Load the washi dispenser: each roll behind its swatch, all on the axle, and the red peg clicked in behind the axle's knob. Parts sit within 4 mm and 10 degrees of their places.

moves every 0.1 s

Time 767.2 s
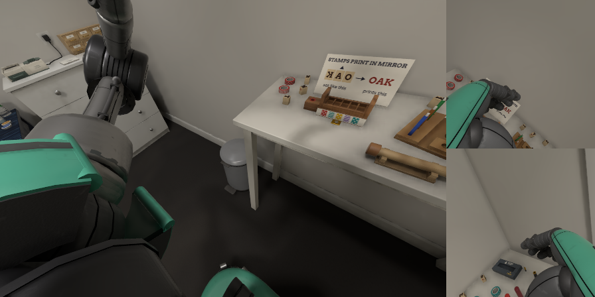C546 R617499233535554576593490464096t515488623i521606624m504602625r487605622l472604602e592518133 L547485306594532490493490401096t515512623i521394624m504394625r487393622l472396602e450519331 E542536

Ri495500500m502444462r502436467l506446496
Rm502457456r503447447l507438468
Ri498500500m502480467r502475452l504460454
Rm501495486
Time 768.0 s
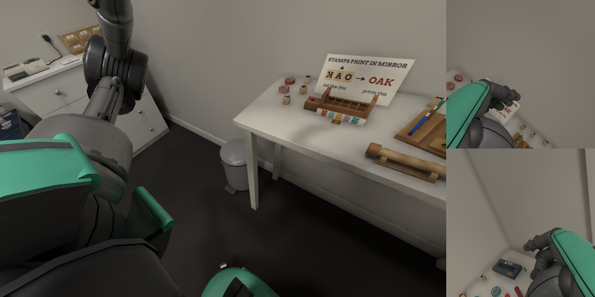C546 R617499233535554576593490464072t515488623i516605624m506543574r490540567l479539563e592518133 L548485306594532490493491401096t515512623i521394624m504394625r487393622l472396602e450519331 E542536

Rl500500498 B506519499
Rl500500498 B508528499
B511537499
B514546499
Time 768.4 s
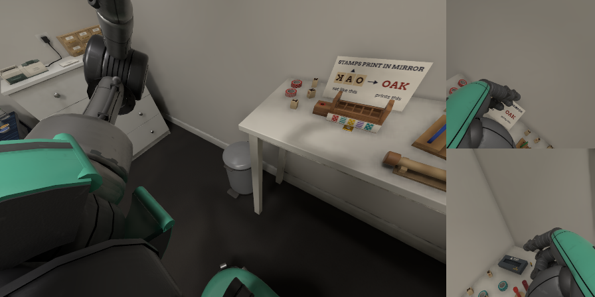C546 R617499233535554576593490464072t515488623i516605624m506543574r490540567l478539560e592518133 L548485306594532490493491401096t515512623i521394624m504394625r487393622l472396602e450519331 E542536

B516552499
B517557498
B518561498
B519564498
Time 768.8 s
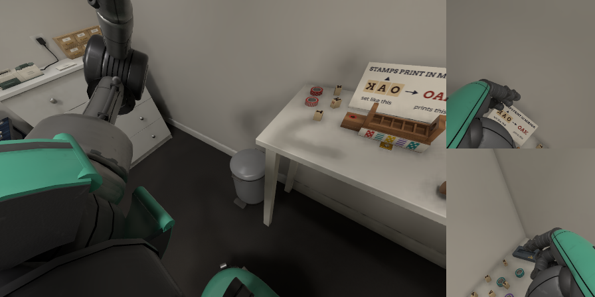C546 R617499233535554576593490465072t515488623i516605624m506543574r490540567l478539560e592518133 L548485306594532490493491401096t515512623i521394624m504394625r487393622l472396602e450519331 E542536

B519565499
B519564498
B519563498
B518560498
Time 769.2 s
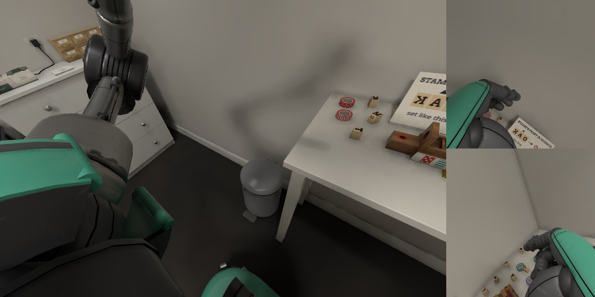C546 R617499233535554576593489464072t515488623i516605624m506543574r490540567l478539560e593518133 L547485306594532490493490401096t515512623i521394624m504394625r487393622l472396602e450519330 E542536

B517555499
B515549499
B513543499
B510535499
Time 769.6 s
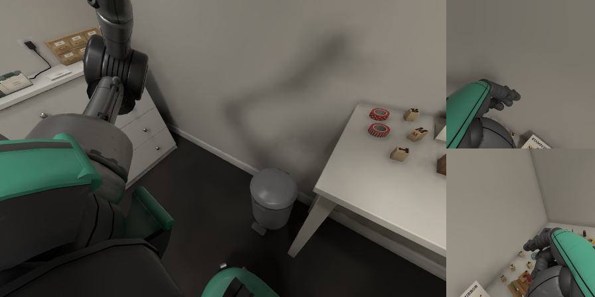C546 R617499233535555576593489464072t515488623i516605624m506543574r490540567l478539560e593518133 L547485306594532490493490401096t515512623i521394624m504394625r487393622l472396602e451519330 E542536

B507526499
B505516499
B502507500
hold
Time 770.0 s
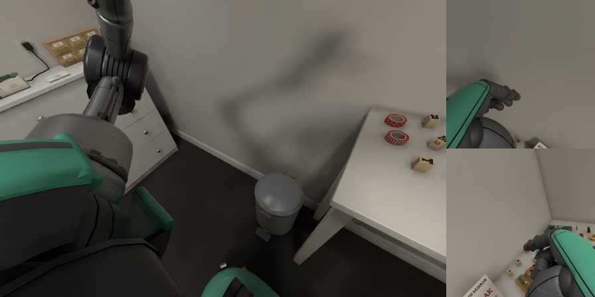C546 R617499233535555576593489464072t515488623i516605624m506543574r490540567l478539560e593518133 L547485306594532490493490401096t515512623i521394624m504394625r487393622l472396602e451519330 E542536

hold
hold
L499500501
hold
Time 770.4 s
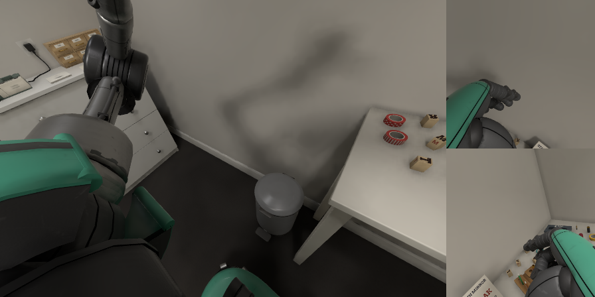C546 R617499233535554576593490464072t515488623i516605624m506543574r490540567l478539560e592518133 L548485306594532490493490401096t515512623i521394624m504394625r487393622l472396602e450519331 E542536

hold
hold
hold
E489497
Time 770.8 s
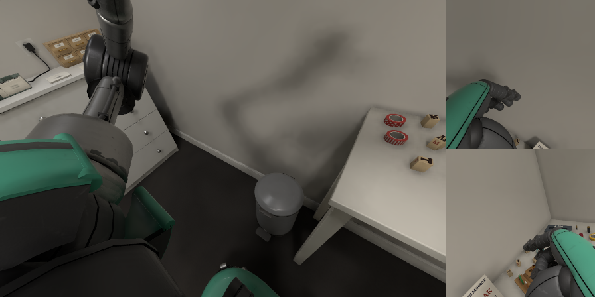C546 R617499233535554576593490464072t515488623i516605624m506543574r490540567l478539560e592518133 L548485306594532490493490401096t515512623i521394624m504394625r487393622l472396602e450519331 E542536

E466491
E436482
E405473
E378465
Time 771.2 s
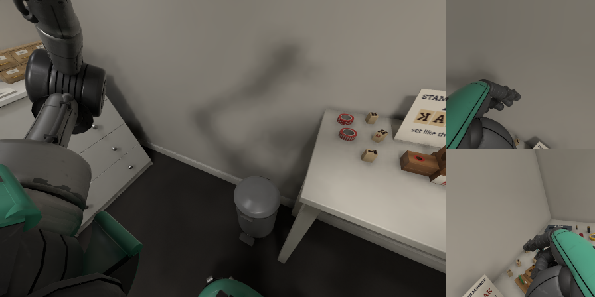C545 R614499250522554581597490480072t515488623i516605624m506543574r490540567l478539560e606518148 L534485312595532506509490401096t515512623i521394624m504394625r487393622l472396602e434519320 E532533

E357459
E344455
E339454
E343455
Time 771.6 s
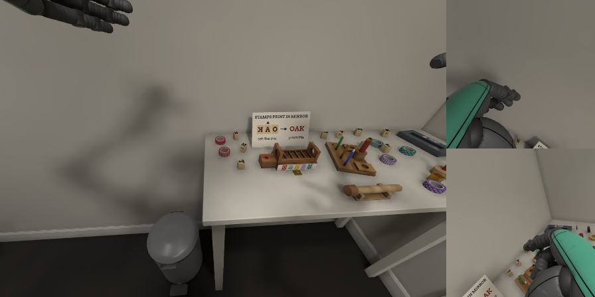C536 R574502311466554577588490547072t515488623i516605624m506543574r490540567l478539560e632521227 L472488308570532564570490429096t515512623i521394624m504394625r487393622l472396602e390522251 E492522

E355458
E375464
E401472
E433481
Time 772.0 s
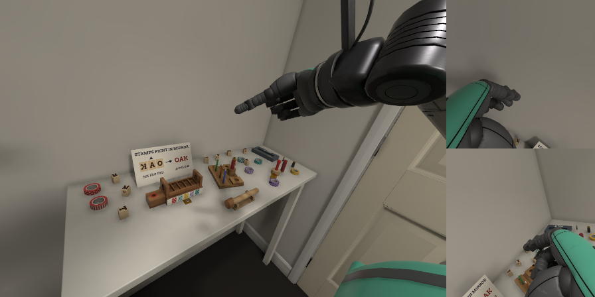C524 R522506333432554550553490584072t515488623i516605624m506543574r490540567l478539560e614526289 L436493279528532590596490473096t515512623i521394624m504394625r487393622l472396602e393527189 E462513

hold
hold
hold
hold
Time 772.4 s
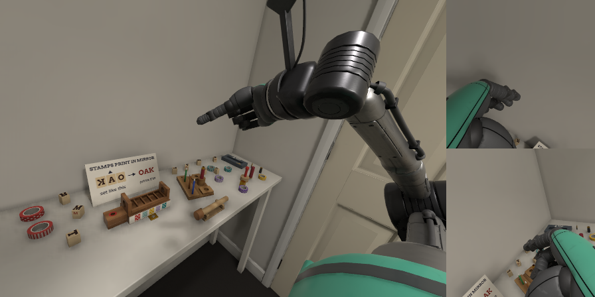C519 R503508334425554537538490592072t515488623i516605624m506543574r490540567l478539560e602528307 L427495266512532594599490490096t515512623i521394624m504394625r487393622l472396602e401529170 E452510

hold
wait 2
R502503505500501500500t500505501i499496501
R503507512499503500500t500510501i499490501
R505513520498505499500t500511501i500489501
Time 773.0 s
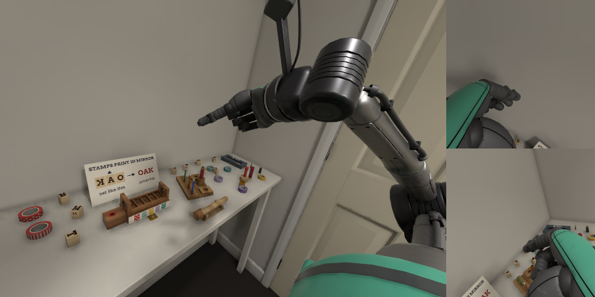C519 R503510336425555538540490591065t515492624i515601625m506543574r490540567l478539560e603527305 L427495266512532594599490490096t515512623i521394624m504394625r487393622l472396602e401529170 E452510

R507519529498507499500t500513500i500487500
R509523536497508499500t500507500i500496500
R511526540497509499500t500518500i500482500m500500499r500501498l501500498
R512530546497511498500t500503500i500497500m500500501r500500499l501500499
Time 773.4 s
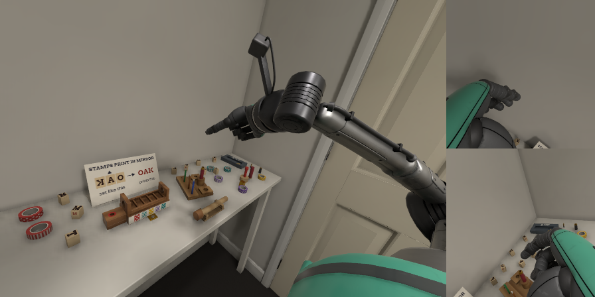C519 R507520351431558544549493587045t515506624i515588625m506543574r490540566l478539560e607524300 L427495266512532594599490490096t515512623i521394624m504394625r487393622l472396602e401529170 E452510

R513532550497512498500t500516500i501485500m500500499r500500499
R513535553496513499500t500497500i500504500m500500501r500500501
R513536555496513499500
R513536556496513498500
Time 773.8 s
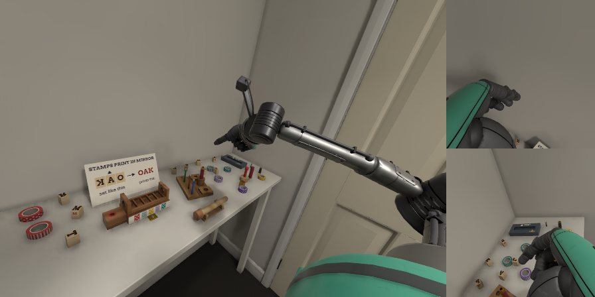C519 R513534374441562552564497577037t515512625i515583626m506543574r490540566l479539559e604524304 L427495266512532594599490491096t515512623i521394624m504394625r487393622l472396602e401529170 E452510

R513536556496513498500
R513536555496514498500
R513536555496514498500
R513536556496513498500
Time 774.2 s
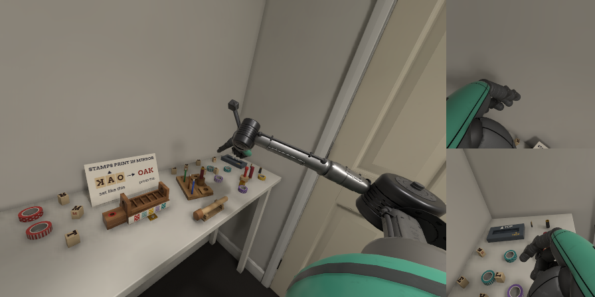C519 R519550399454567558577499563041t515509625i515585625m506543575r490540566l479539559e595534315 L427495266512532594599490491096t515512623i521394624m504394625r487393622l472396602e401529170 E452510

R513536556497513498500
R513536554497513498500
R512534552497513499500
R510531549497512499500
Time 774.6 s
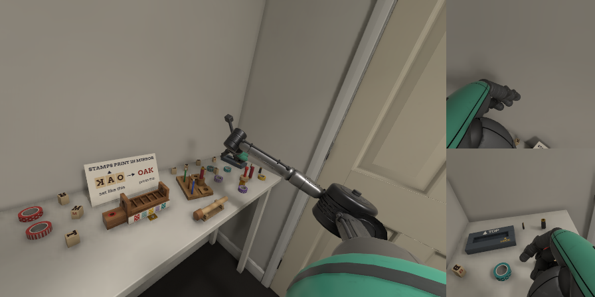C519 R525565423466571561588500548041t515509625i515585625m506543575r490540566l479539559e580548324 L427495266512532594599490491096t515512623i521394624m504394625r487393622l472396602e401529170 E452510

R509528544497511498500e455518515
R508524538498510498500
R507520533498508499500
R504515523499506499500
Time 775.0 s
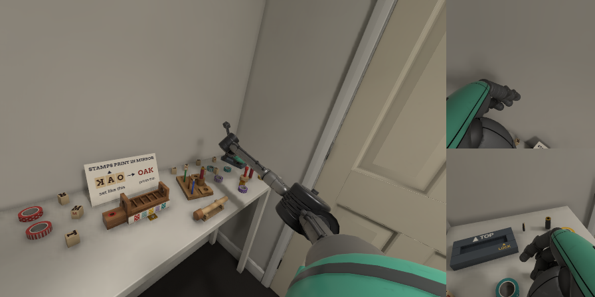C519 R530577440476575562594500535041t515509625i515585625m506543575r490540566l479539559e561554329 L427495266512532594599490491096t515512623i521394624m504394625r487393622l472396602e401529170 E452510

R502509514500504499500
R501504507500502500500
hold
hold
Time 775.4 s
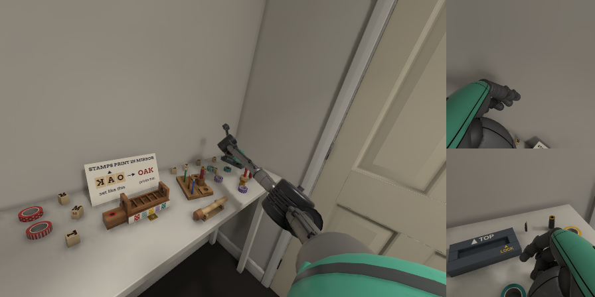C519 R531579444479576562595500532041t515509625i515585625m506543575r490540566l479539559e554554330 L427495266512532594599490490096t515512623i521394624m504394625r487393622l472396602e401529170 E452510

hold
R499505500t500503500i500497500
R499510501t500505500i500495500
R499515502
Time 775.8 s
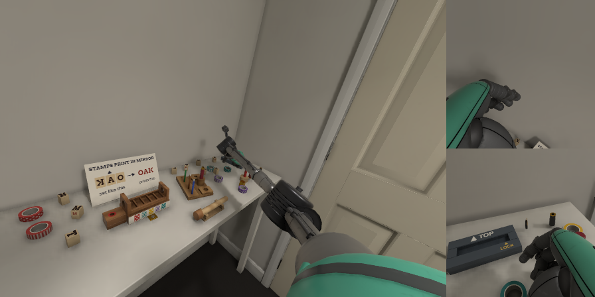C519 R530582445479576562595500532036t515512625i515582625m506543575r490540566l479539559e554554330 L427495266512532594599490490096t515512623i521394624m504394625r487393622l472396602e401529170 E452510

R498519502t500507500i500494500m500500499
R498521502t501526495i502475495m500500497r500500498l500501498
R498520502t500502500i500496500m500500499r501500500l500500501
R499516502t500494500i500506500m500500501r500500501l500500501
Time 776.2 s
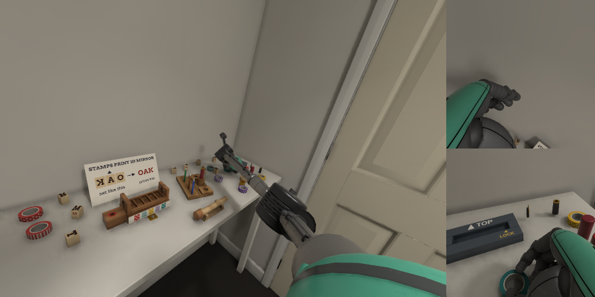C519 R529591446479575562595500532015t517526623i516567624m506543573r490540565l479539559e551557330 L427495266512532594599490490096t515512623i521394624m504394625r487393622l472396602e401529170 E452510

R499512501i499514502r500500501
Ri499512501
R500504501
Ri500501500
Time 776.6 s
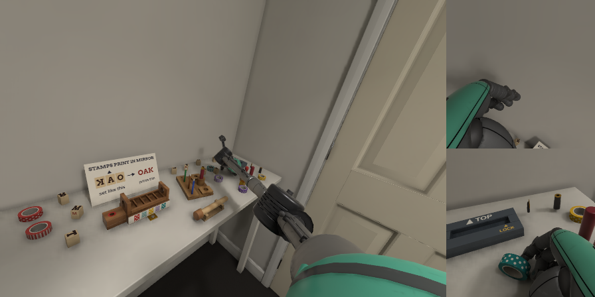C519 R529594446479576562595500532034t515514624i515582625m506543574r490540566l479539560e550558329 L427495266512532594599490490096t515512623i521394624m504394625r487393622l472396602e401529169 E452510

Ri500499500
Ri500498500
hold
R500499500t500497500i500503500
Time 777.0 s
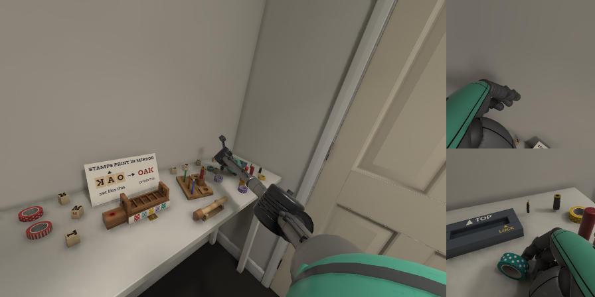C519 R529594446479575562595500532034t515513624i515580625m506543574r490540566l479539560e550558329 L427495266512532594599490490096t515512623i521394624m504394625r487393622l472396602e401529170 E452510

R500494500t500495500i500505500
R500488500i500505500
R500481500
R500476500
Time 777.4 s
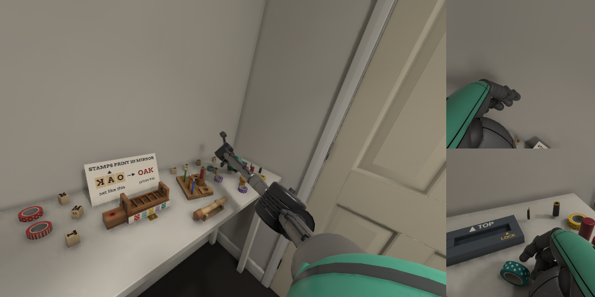C519 R529588446479575562595500532041t515509624i515585625m506543574r490540566l479539560e550556330 L427495266512532594599490490096t515512623i521394624m504394625r487393622l472396602e401529170 E452510

R500479500
R500486500
R500492500
hold
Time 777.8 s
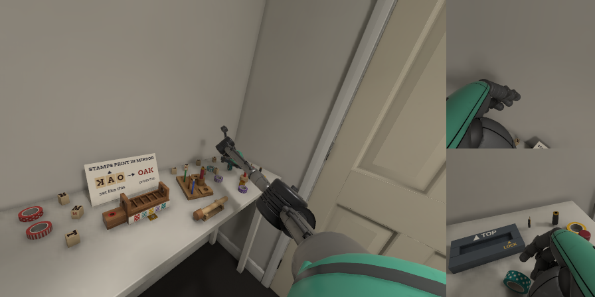C519 R529582446479576562595500532041t515509624i515585625m506543574r490540566l479539560e551554330 L427495266512532594599490490096t515512623i521394624m504394625r487393622l472396602e401529170 E452510

hold
hold
R500495500
R500490500
R500481500
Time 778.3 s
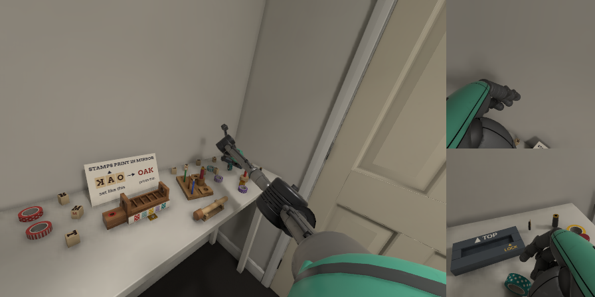C519 R529580446479576562595500532041t515509624i515585625m506543574r490540566l479539560e550554330 L427495266512532594599490490096t515512623i521394624m504394625r487393622l472396602e401529170 E452510

R500473500
R500470500
R500471499e500486502
R500478500
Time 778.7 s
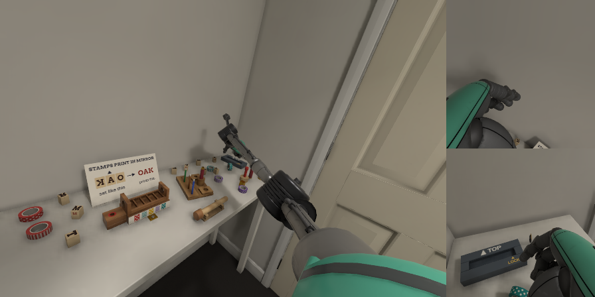C519 R529567446479575562595500532041t515509624i515585625m506543574r490540566l479539560e550549331 L427495266512532594599490490096t515512623i521394624m504394625r487393622l472396602e401529170 E452510

R501486500
R500494500
hold
hold
B500499500
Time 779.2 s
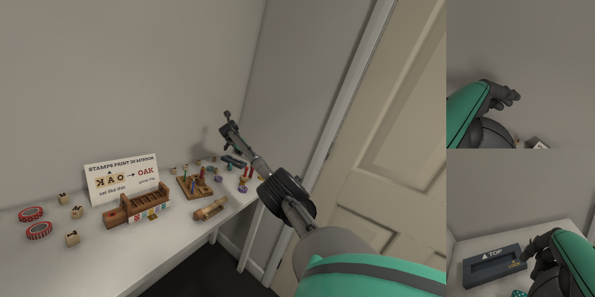C519 R529565446479576562595500532041t515509624i515585625m506543574r490540566l479539560e550547332 L427495266512532594599490490096t515512623i521394624m504394625r487393622l472396602e401529170 E452510

B501492499
B503480499
B504473499
B503477498
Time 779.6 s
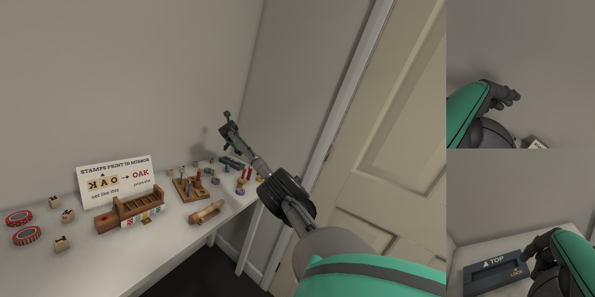C519 R529565446479575562595500532041t515509624i515585625m506543574r490540566l479539560e550547332 L427495266512532594599490490096t515512623i521394624m504394625r487393622l472396602e401529170 E452510

hold
hold
hold
hold
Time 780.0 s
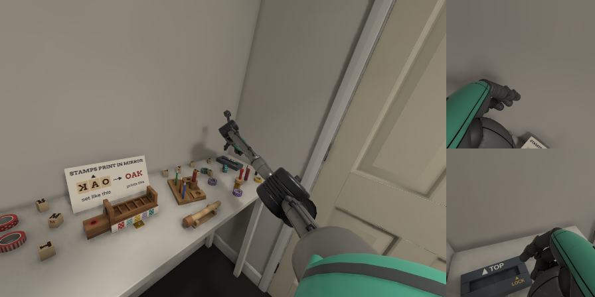C519 R529565446479575562595500532041t515509624i515585625m506543574r490540566l479539560e549547331 L427495266512532594599490491096t515512623i521394624m504394625r487393622l472396602e401529169 E452510

hold
hold
hold
hold
